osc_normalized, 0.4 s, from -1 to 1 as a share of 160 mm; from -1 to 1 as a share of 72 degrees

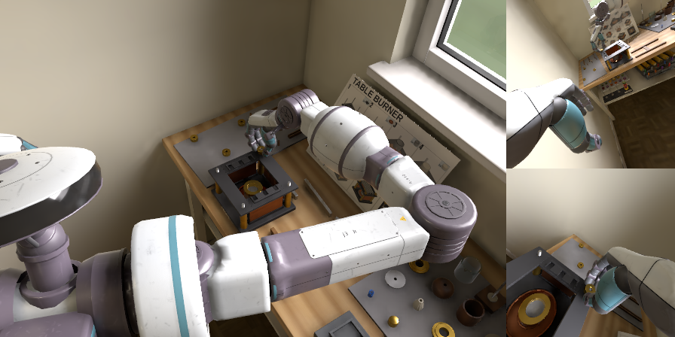R 608 -457 131, 0 0 -100, 89 46 0, 15, tips 22 41 152, 34 78 154, 8 76 153. L 500 177 256, 1 0 -100, -50 86 -1, 58, tips 21 -19 153, 30 -97 154, 6 -97 155. Base. Camera -311 -256 1100, 65 -12 -75, -19 -98 0

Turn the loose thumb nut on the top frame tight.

[-0.001, 0.005, 0.000, -0.001, 0.001, -0.406, 1.00, 0.000, 0.000, 0.000, 0.000, 0.000, 0.000, 0.000, 0.000, 0.000, 0.000, 0.000, 0.000, 0.000, 0.000, 0.000, 0.03, 0.000, 0.000, 0.000, 0.000, 0.000, 0.000, 0.000, 0.000, 0.000, 0.000, 0.000, 0.000]
